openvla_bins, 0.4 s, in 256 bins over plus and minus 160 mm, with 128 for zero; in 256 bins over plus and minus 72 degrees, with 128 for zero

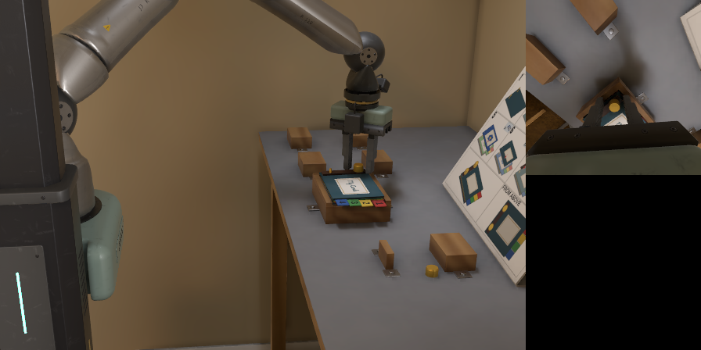R 190 -20 1389, 0 93 35, 87 17 -46, 36. Base. Camera 535, 0 -94 -35

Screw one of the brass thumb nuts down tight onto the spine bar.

128 128 128 129 51 99 69 128 128 128
